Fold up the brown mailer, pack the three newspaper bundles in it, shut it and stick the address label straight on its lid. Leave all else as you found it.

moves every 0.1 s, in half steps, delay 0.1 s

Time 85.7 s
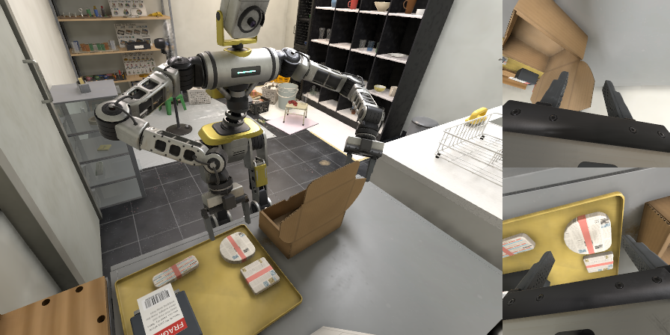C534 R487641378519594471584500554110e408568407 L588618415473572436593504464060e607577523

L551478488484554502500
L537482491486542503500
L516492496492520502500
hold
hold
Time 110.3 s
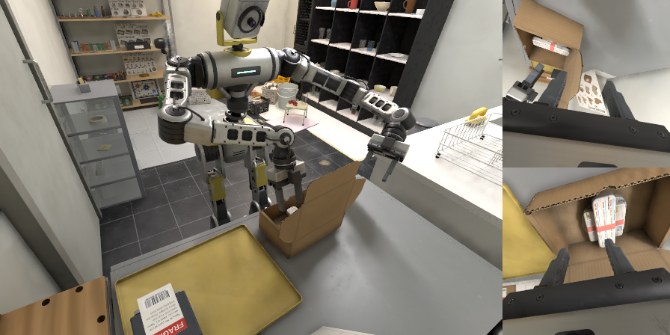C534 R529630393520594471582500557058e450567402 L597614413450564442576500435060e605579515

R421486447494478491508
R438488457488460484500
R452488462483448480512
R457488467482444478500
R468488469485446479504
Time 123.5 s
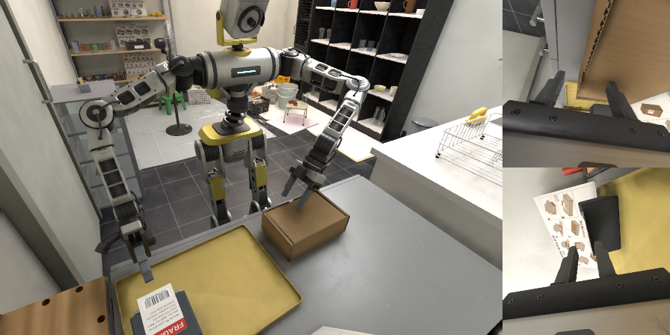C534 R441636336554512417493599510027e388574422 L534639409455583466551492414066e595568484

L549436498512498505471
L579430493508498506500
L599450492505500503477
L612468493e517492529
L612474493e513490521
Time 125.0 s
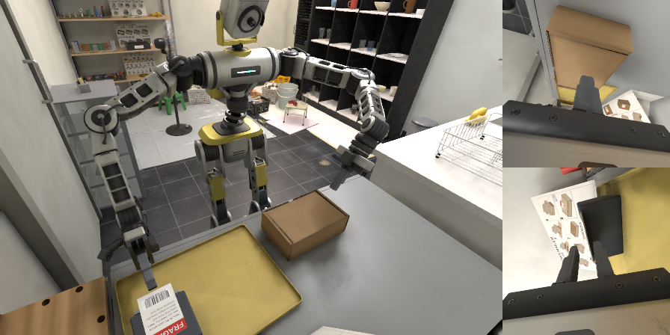C534 R445637331554512416494599510024e391576420 L566623407453583471552500415000e601563493

R518504471
R507502486500500502476
hold
R500504500
hold
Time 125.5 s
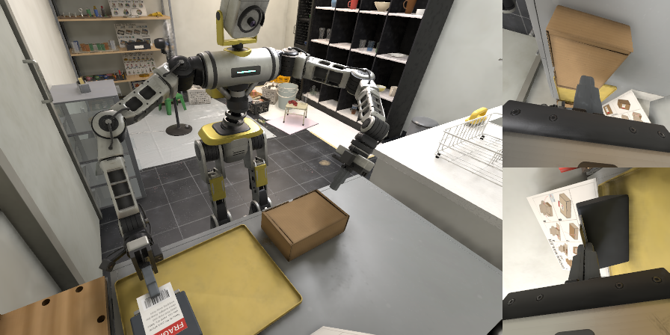C534 R448637325554512416493599510000e397579417 L566623407453583471552500415000e601563493

hold
R500500500
R500494500505502503500
R501488498515502509500
R501480496522500515500
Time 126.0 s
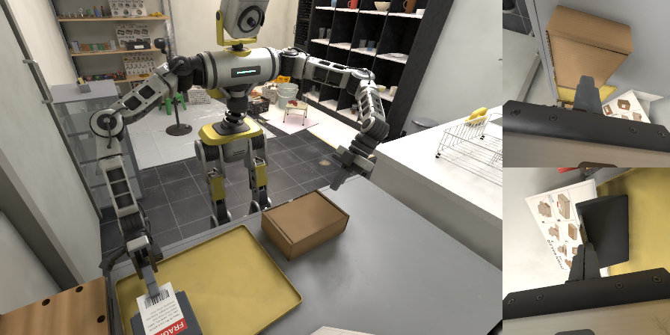C534 R448637325553516417491599513000e396578417 L566623407453583471552500415000e601563493

R502476493529500520500
R502474493532502521500
R503474495529500518500e492452494
R506476499524498513500e504444485
R505470495515500509500e512446481
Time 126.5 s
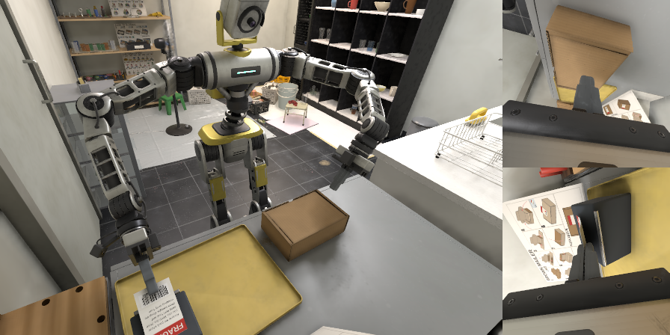C534 R449630324548545425475589538000e391567417 L566623407453583471552500415000e601563493

R504466493
R503460495495500497500
R500452500485500491500
R496458501485500489500 L500500500
R496478501
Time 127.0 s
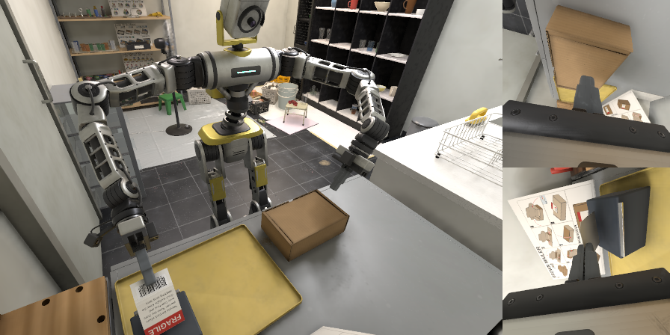C534 R450619323549543424477590536000e390559417 L566623407453583471552500415000e601563493

R500494500498500499500
hold
hold
R535500533498500499500
R568500568495502497500
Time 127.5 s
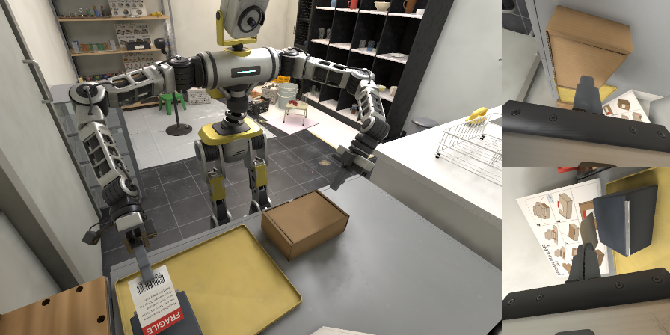C534 R450618323549541423478591534000e388560419 L566623407453583471552500415000e601563493

R580500581493502496500e503494497
R578504582493502496500e503510497
R578504582493502498500e516514488
R582502583493500498500e526510479
R584502582495500495500
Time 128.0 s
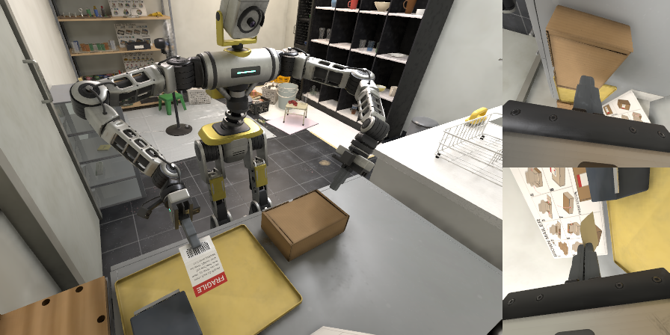C534 R472618347549534420482594528000e390558417 L566623407453583471552500415000e601563493

R582502581495500495500
R582502581493502496500
R582502581493502496500e571528462
R582500581493500496500e580528464
R582500581493500496500e587538470
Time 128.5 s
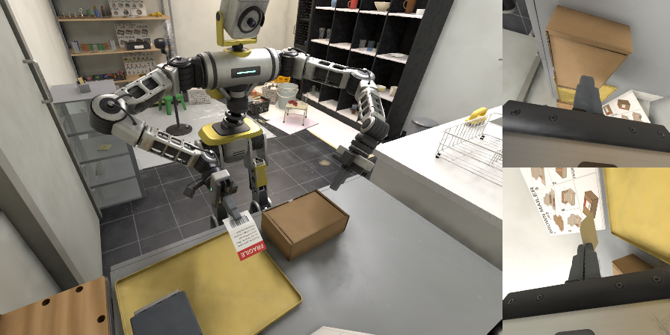C534 R495619370550527418486596523000e405564408 L566623407453583471552500415000e601563493

R584504576493502496500e597546476
R589510569495502497500e608550486
R593514562495500497500e610548496
R596518557e611546506
R600520554498500499500e611546518
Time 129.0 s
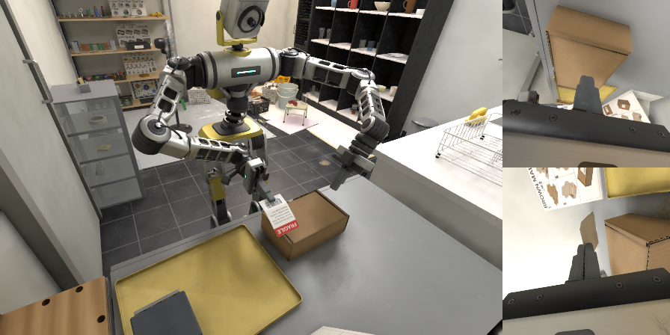C534 R519621389550521416489598518000e432577403 L566623407453583471552500415000e601563493

R597518552498500499500e603542526
R562512534
R521504511
hold
hold
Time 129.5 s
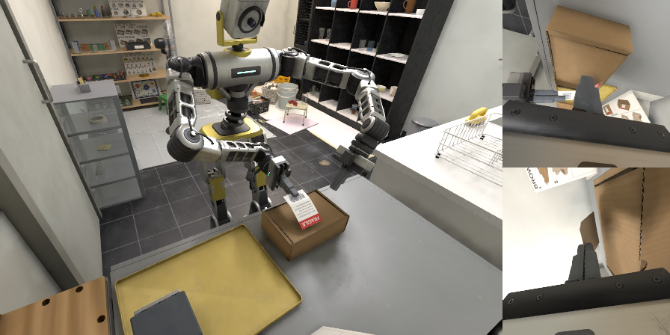C534 R536624398550520416490598517000e453585408 L566623407453583471552500415000e601563493

R497518503 L473508463
R495534505500498500500 L443516427
R497536503 L428524417500502500500e436516417
R499530502 L430528424e432516422
R497528505 L429540435e429522435
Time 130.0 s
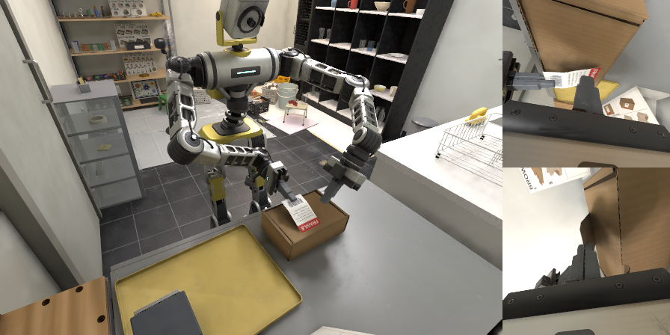C534 R535631399551519416490598517000e453588409 L554627392452583472551500414000e593566480

R495524505 L429548447
R497514503 L454542470
L485532489
R502500501 L502524500
L500518500
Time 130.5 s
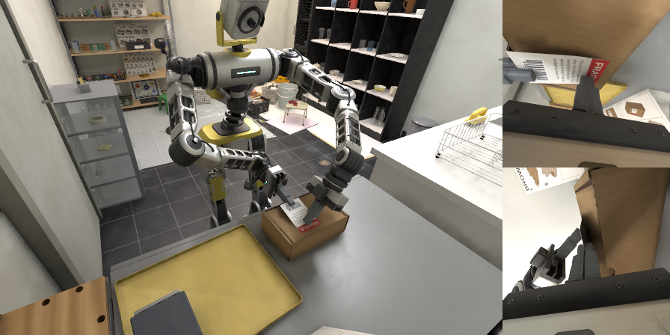C534 R534635400551519416490598517000e453591410 L543637383452583472551500414000e578572468

L498510500
R500500500500500500510
R500500500500500500509
R497500503 L498508500
R485496524
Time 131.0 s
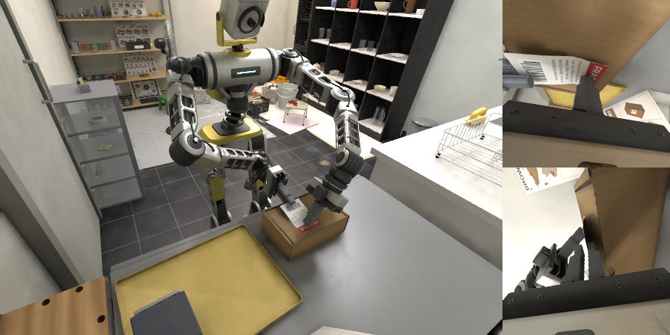C534 R534635400551519416490598517008e453591411 L543638383452583471551499414000e578573468

R471490548e497504503 L498506500
R462486563e497508505 L496494507
R456484562500500500514e482522511 L490482517
R436480532e439522505 L481484531
R418474493502502501523e411496489 L474498544
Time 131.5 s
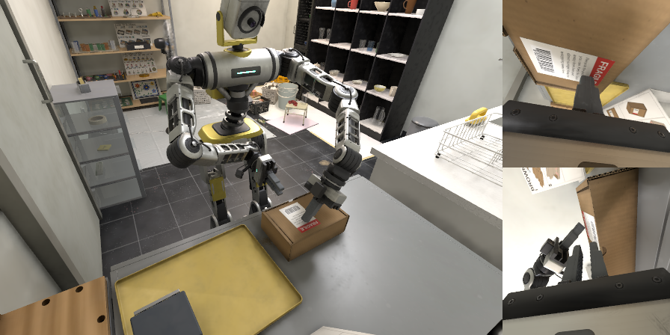C534 R526632413551520416490598517013e451594412 L541636385452583471551500414000e580572469

R409472475505502503500e395480484 L481516531
R409472473505500503514e389472492 L493524514
R409474475505500503500 L499518504
R418474477503500503500
R451486485502500501500
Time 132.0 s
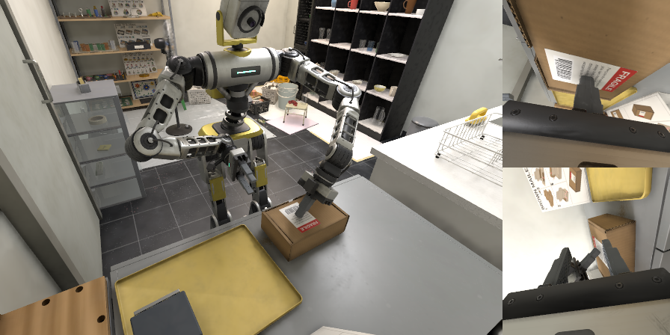C534 R500624408550525417487597522050e423588409 L538638391452583471551499414000e584572473

R484496494 L499506502
L496492507
L490478517
L481478531
L474496545
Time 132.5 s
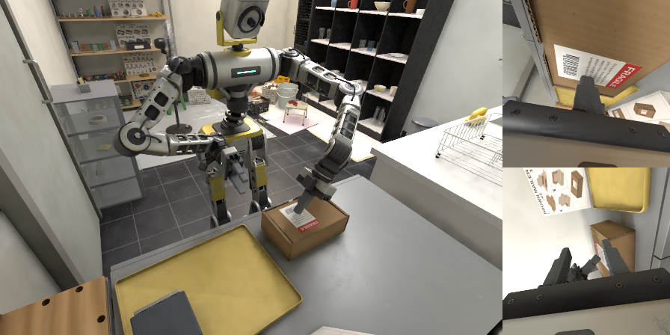C534 R496622406550526417487597522050e415584410 L536635394453583471551499414000e586570474

L481518533e514494513
L491530513
R500500500 L497522503
hold
hold
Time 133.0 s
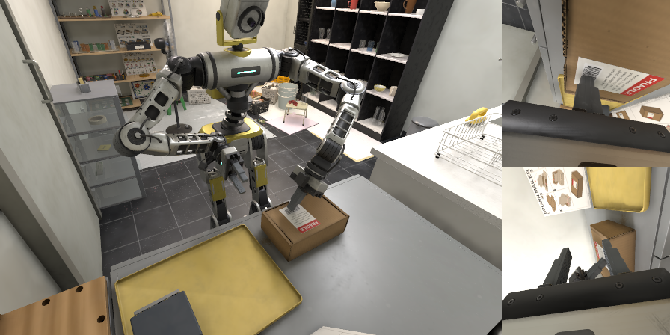C534 R496622406550526417487597522050e415584410 L532638399452583471551499414000e589569477

L503504505502500500510
L516474517502500500507
L535440526500500500509
L552432537
L567446547500500500518e547466558
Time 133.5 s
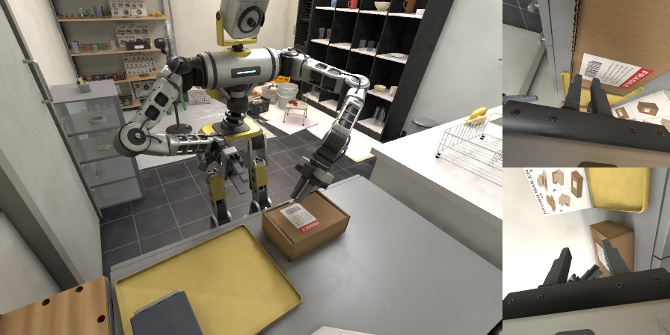C534 R496622406550526417487597522050e415584410 L538630404452583471551499414019e593566481

L579458553
L582464556502502500516
L582466556
L576466551
L547480532e514488542
